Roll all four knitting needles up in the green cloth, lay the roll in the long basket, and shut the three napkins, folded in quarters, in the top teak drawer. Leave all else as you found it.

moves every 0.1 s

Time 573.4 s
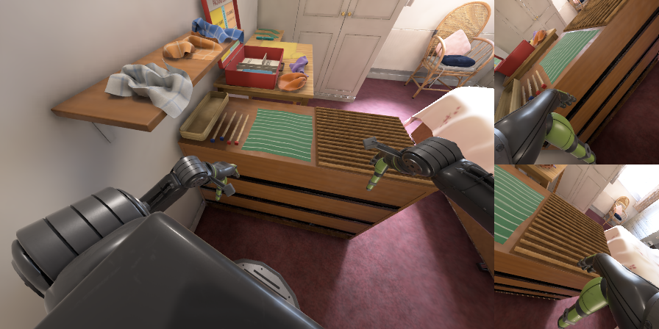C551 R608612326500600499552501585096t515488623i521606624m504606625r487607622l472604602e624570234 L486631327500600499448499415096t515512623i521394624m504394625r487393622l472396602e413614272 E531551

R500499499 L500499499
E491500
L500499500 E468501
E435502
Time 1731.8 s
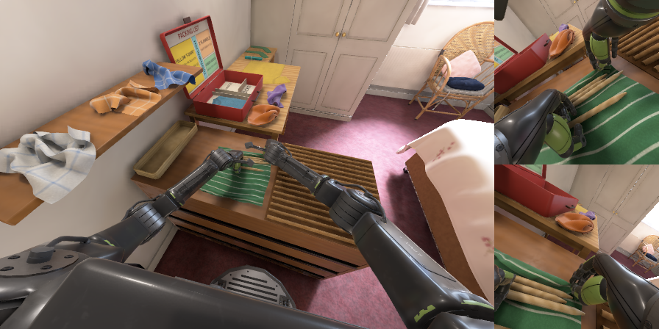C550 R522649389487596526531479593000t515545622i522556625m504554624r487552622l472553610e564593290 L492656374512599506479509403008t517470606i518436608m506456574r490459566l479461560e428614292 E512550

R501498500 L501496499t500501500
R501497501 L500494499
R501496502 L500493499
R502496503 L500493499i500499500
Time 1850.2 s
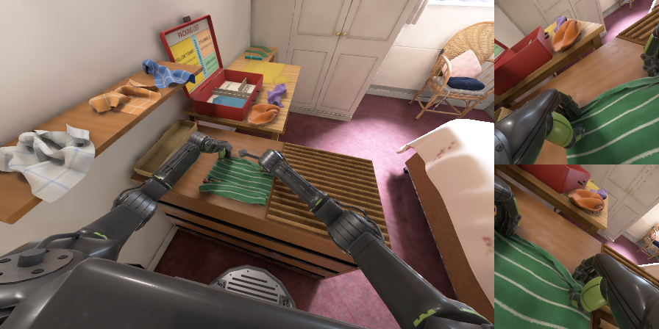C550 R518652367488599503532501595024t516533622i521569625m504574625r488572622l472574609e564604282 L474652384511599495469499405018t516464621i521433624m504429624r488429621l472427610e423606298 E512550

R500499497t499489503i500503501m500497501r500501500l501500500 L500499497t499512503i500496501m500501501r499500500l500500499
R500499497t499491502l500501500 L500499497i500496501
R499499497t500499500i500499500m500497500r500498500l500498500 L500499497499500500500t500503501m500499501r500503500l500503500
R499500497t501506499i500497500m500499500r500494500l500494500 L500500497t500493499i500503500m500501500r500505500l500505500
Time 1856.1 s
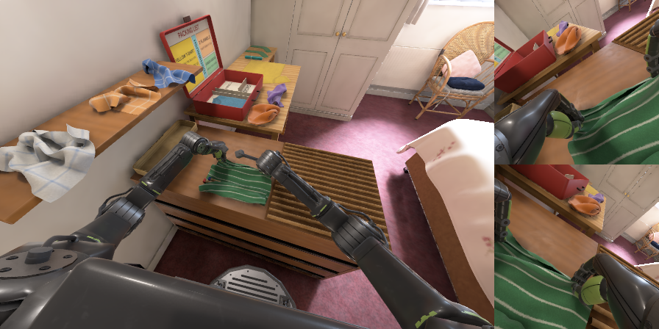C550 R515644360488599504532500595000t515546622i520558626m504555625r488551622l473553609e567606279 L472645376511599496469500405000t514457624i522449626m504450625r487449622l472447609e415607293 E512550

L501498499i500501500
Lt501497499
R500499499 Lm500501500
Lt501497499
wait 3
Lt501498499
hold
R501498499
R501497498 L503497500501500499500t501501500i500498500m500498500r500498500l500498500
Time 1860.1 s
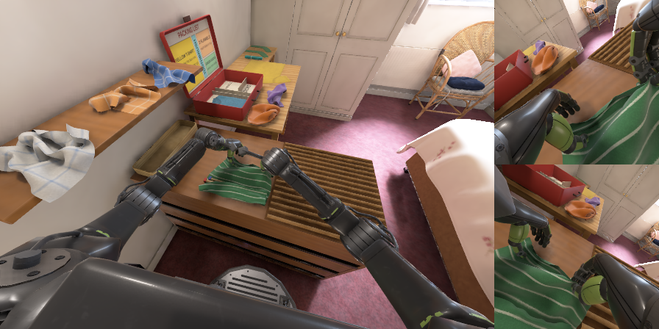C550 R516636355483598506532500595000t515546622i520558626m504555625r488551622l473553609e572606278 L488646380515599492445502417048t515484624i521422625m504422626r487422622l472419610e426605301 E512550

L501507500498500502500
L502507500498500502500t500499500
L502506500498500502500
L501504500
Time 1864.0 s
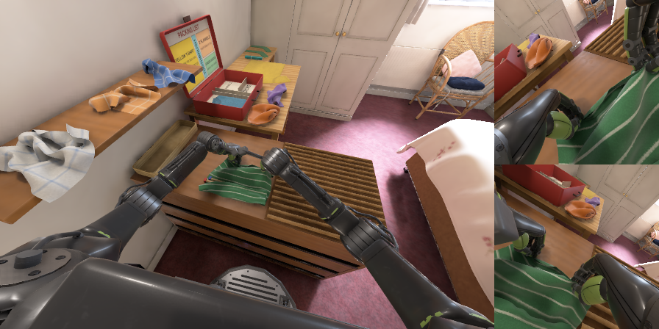C550 R516636355483598506532500595000t515546622i520558626m504555625r488551622l473553609e572606278 L487651377510599490445497417000t515449619i523444625m504448623r487449622l472447610e425606300 E512550

L500497499500499500500
L499494499500498500500i497515494l500501500
L498493498500498500500
L498492498501498499500
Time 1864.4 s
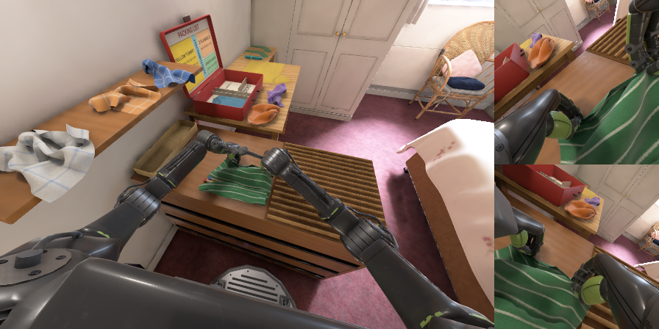C550 R516636355483598506532500595000t515546622i520558626m504555625r488551622l473553609e572606278 L486649377510599490447497415000t515448619i520444625m504448623r487449622l472448610e425605300 E512550

L497491498501498499500t500509505i500504500m500500502r500504500l500503500
L497490498500497499500t500508505i501505500m500502502
L497489498500497499500t500506504i501507499m500503501e494496501
L497489498501497500500t500502502i500509498m500505500
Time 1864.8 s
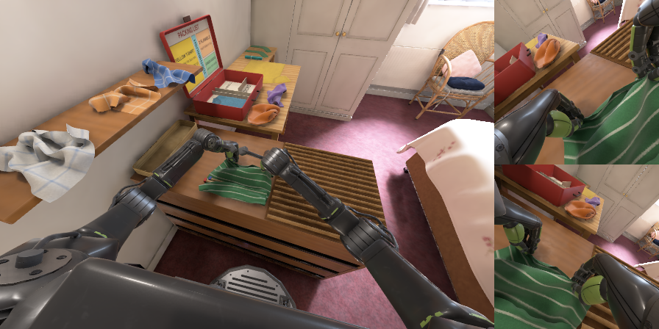C550 R516636355483598506532500595000t515546622i520558626m504555625r488551622l473553609e572606278 L485646376512599491450498413000t515453623i522445627m504450625r487453622l472450610e422605299 E512550

L497489498501497500500t500500501i499509498
L499494498t501497499m501502499
Lt502485494i498514495m501505497
Lt500503500i499503499m500498499r500496500l501497500
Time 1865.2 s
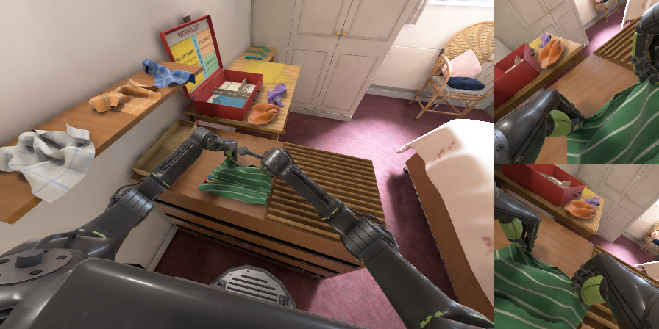C550 R516636355483598506532500595000t515546622i520558626m504555625r488551622l473553609e572606278 L484644376512599492453499412000t515453624i522447626m504452626r487453622l472451610e421605299 E512550

Li499502499m500497500
Ll500497500
Lt500500499i500502499m500499500
hold
L501498499i500499500
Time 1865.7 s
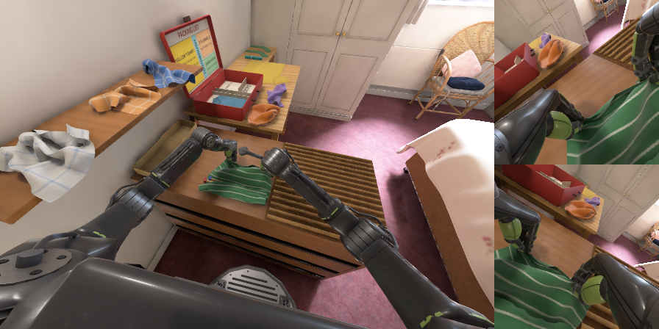C550 R516636355483598506532500595000t515546622i520558626m504555625r488551622l473553609e572606278 L484644376512599492453499412000t514458624i522450626m504449625r487449622l472447610e421605299 E512550

R501498499500500501500 L502495498501500499500t501501500i500497501m500499500r500498500l500498500
R501497498501500502500 L504491498501500497500t500507500i501492501m500494500r500493500l500495500
R501497498501500503500 L505489498501500496500t500510500i501490501m500492500r501492500l500491500
R501497498501500503500 L507488498501500496500i500491499m500492500r500492500
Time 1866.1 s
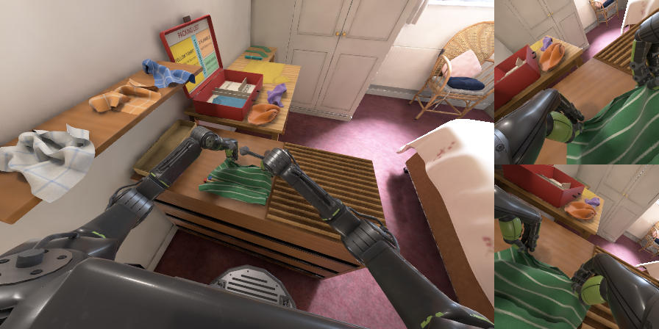C550 R516636355481598506532500595000t515546622i520558626m504555625r488551622l473553609e573607277 L485641376516598493453502412003t514463624i522446627m504444625r487443622l472442610e420605299 E512550

R501497498501500503500 L507488497501500495500t501507500i500489500m500493500r500493500l500493500
R501497497501500503500 L508487497501500495500t501506500i500490499m500494500r500494500l500494500
R501497497501500503500 L507488497501500495500i500494499m500495500r500495500l500495500
R501496498501500504500 L508490497501501495500t500505501i499496499m500494500r500494500l500494500
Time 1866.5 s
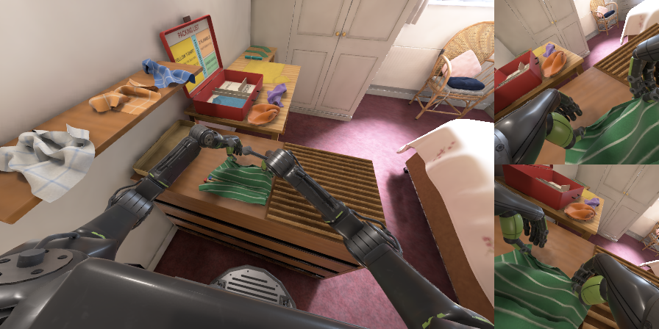C550 R516635354477597508532500595000t515546622i520558626m504555625r488551622l473553609e574608276 L489636375523597494453506412021t515471624i522434626m504436625r487435622l472433610e420605298 E512550

R501496498502500504500 L508493497500501496500
R501497497502500503500 L508495497500500496500t500503501i500497500m500496500r500497500l500496500
R501497497501500503500 L508497496499501496500
R500497498501500503500 L508499495499502496500t501502500i500498500m500498500r500498500l500498500
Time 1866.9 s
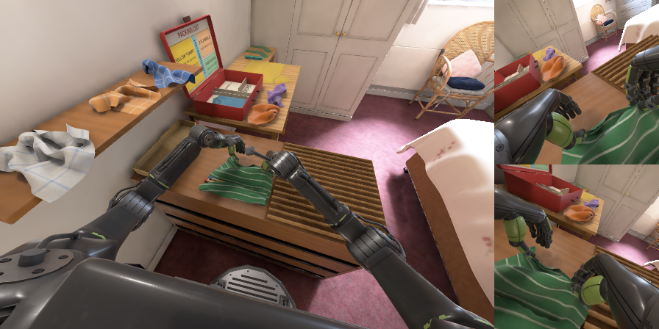C550 R516634354472595510532500595000t515546622i520558626m504555625r488551622l473553609e575609274 L492634374529595494452509413029t514475625i521431626m504431625r487431622l472428610e421606298 E512550

R500497498501500503500 L509500495499502497500
R501497498501500503500 L508501495498502498500t500502500i500498500m500498500r500498500l500498500
L507500495498502498500i500499500
R501498499500500501500 L505499496499501498500t500501500
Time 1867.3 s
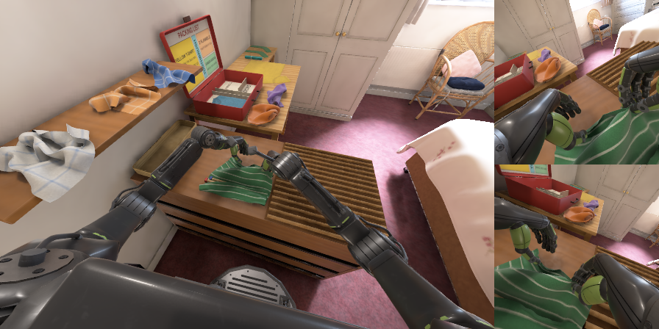C550 R516633354468594511532500595000t515546622i520558626m504555625r488551622l473553609e576610273 L496634372533594490450509414033t515477625i521429626m504429625r487428622l472426610e422607298 E512550

R500498499500500501500
L501499499
hold
hold
L503500499499499500500m500501500
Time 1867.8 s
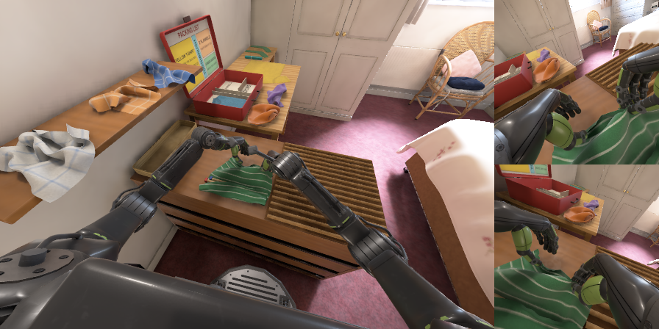C550 R516633354467594511532500595000t515546622i520558626m504555625r488551622l473553609e576610273 L496635372534594490450509414034t515478625i521429626m504428625r487428622l472426610e422607297 E512550

L506501498497498500500t500499500i500501500l500501500
L509502497496497501500
L510502497495497501500r500501500
L509503498495497500500
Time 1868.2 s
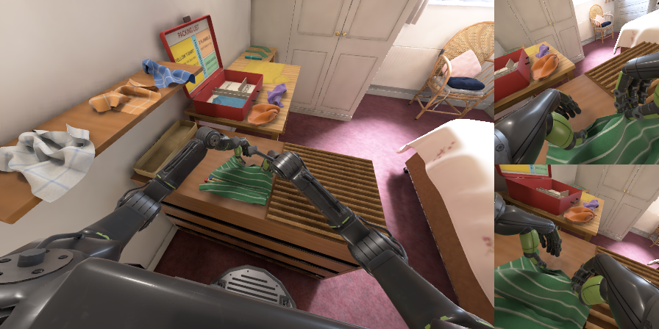C550 R516633354467594511532500595000t515546622i520558626m504555625r488551622l473553609e576610273 L499636371534593486453503412032t515477625i521430626m504429625r487428622l472427610e425607299 E512550

L507503498496497501500
L505504498497498501500
L504504498498498501500m500501500
L503506498498499501500
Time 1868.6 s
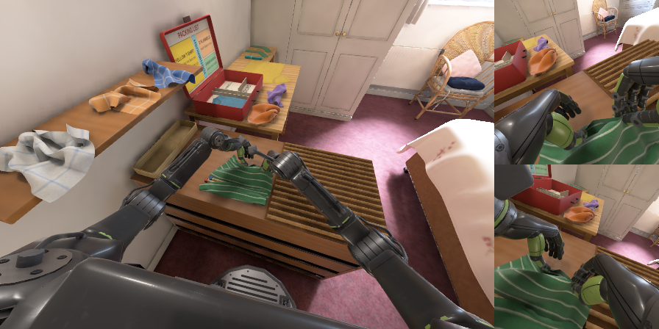C550 R516633354467594511532500595000t515546622i520558626m504555625r488551622l473553609e576610273 L501638371533593482456499410032t515477625i521430626m504429625r487429622l472427610e428607299 E512550

L503507498498499501500
L503507498498499501500
L502507498t500499500i500501500r500501500l501501500
L502506498499499501500
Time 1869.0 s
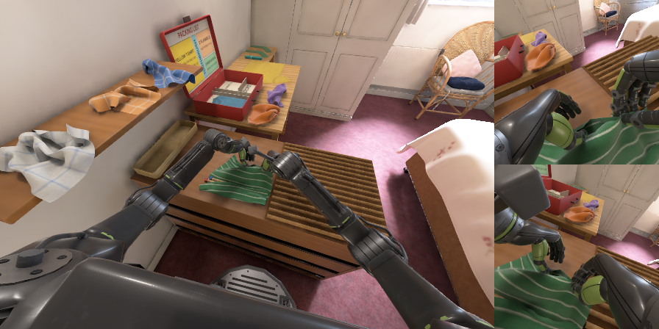C550 R516633354467594511532500595000t515546622i520558626m504555625r488551622l473553609e576610273 L502642370532592480458495410031t515477625i521430626m504430625r487429622l472427610e430608299 E512550

L502506498499499501500
L501505498
L501503499499500501500
L501501499
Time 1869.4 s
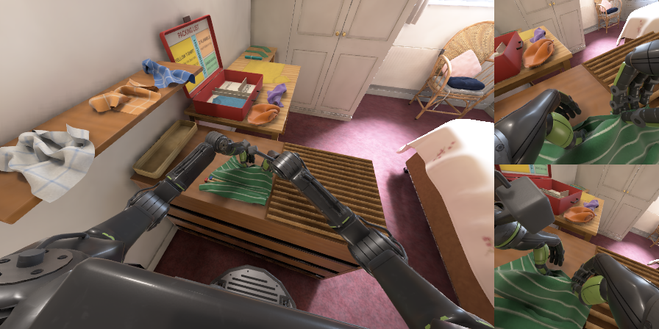C550 R516633354467594511532500595000t515546622i520558626m504555625r488551622l473553609e576610273 L503644370531593479459493409030t515476625i521431626m504430625r487430622l473428610e431608299 E512550

hold
hold
hold
L501500499501499499500t500496499i500502499r500506500l500506500
L502502498502499499500t500491498i500505499m500502500
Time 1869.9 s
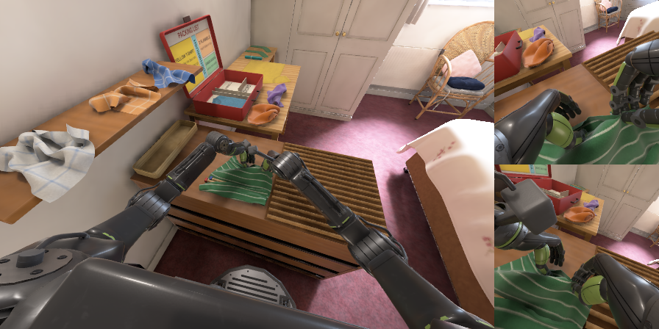C550 R516633354467594511532500595000t515546622i520558626m504555625r488551622l473553609e576610273 L503645370532593479459493409029t515475624i521431625m504430625r487432622l473429610e431609299 E512550

L502502497502500499500t500496499i500502500m500501500r500504500
L502502497502500499500t501491498i500505499m500503499
L500501498502500499500t500502501i500499500m500501500r500501500l500502500
L500499498t500495499i500503499m500502499
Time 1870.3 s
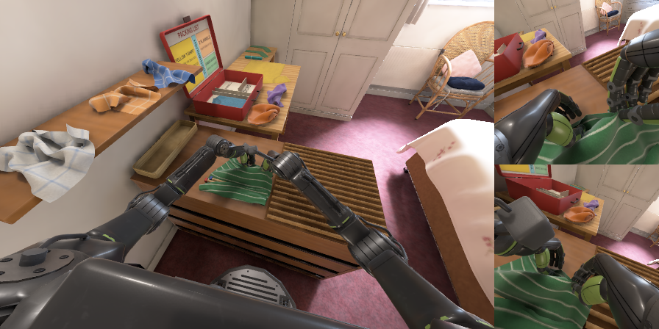C550 R516633354467594511532500595000t515546622i520558626m504555625r488551622l473553609e576610273 L504646369533593482459497409018t516467623i521436624m504433625r487436622l473434610e430610297 E512550

L499498497501500500500t499501502i500501501m500503501r500501500
L499499497502500500500t500499501m500504501r500503500l500503500
L499499497t500500501i500502501m500504501
L499499497501500499500t500497500i500504500m500505500r500504500l500504500
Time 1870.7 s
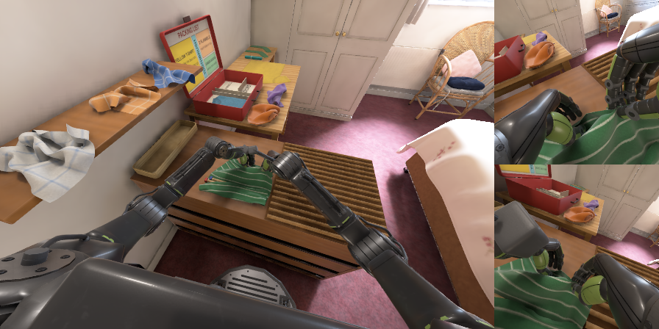C550 R516633354467594511532500595000t515546622i520558626m504555625r488551622l473553609e576610273 L503646368533593484459499409015t515467624i521437625m504437626r487439622l472437610e429611296 E512550

L499498497i500505500m500506500
L499498497t500495499i500503499m500502499r500504500l500504500
L500499497t500497500i500504500m500504500l500502500
L500499498501500500500t501492498i500504499m500503499r500505500l500504500
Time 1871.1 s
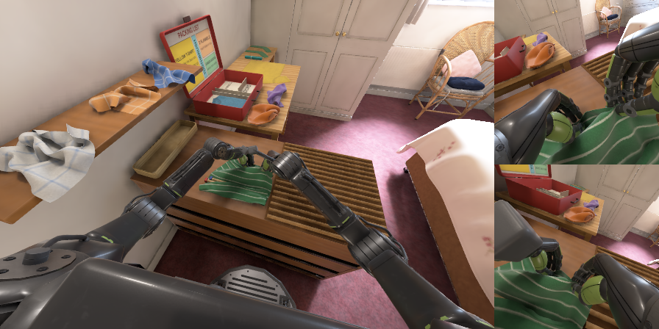C550 R516633354467594511532500595000t515546622i520558626m504555625r488551622l473553609e576610273 L503646368534593484459500409007t515463624i521442625m504441625r487442622l472441610e428611295 E512550

L500499498t502483493i499509497m500506498
Lt503477490i499513495m501507497r500504500l500504500
Lt502483492i499510496
Lt502482492i499512496
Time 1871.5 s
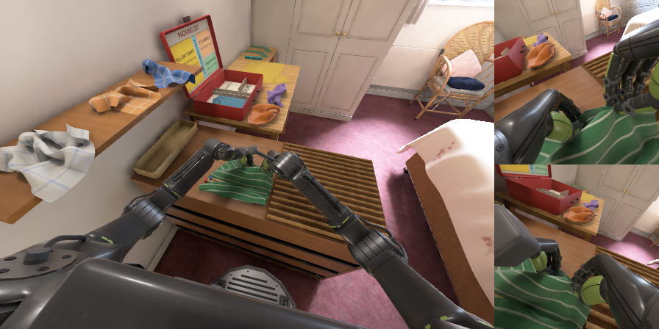C550 R516633354467594511532500595000t515546622i520558626m504555625r488551622l473553609e576610273 L503646367534593485459500409000t515456622i520444625m505448623r487448622l472446610e428611295 E512550

Lt503480491i499513495m500504499r500501500l500501499
Lt503479490i500514494
Li500515494m500504498r500502500l500501500
Lt503479490m500504498l500501500
hold
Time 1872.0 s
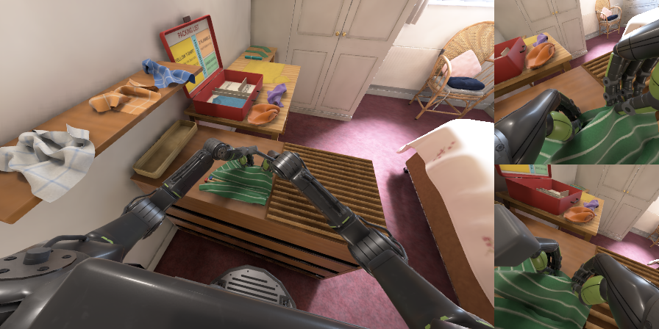C550 R516633354467594511532500595000t515546622i520558626m504555625r488551622l473553609e576610273 L503646367534593485459500409000t515455622i521444625m504448624r487450622l472448609e428611295 E512550

hold
Lm500505498l500501500
hold
Li499516494
Lt503479490r500501500
hold
L500498499l500501500
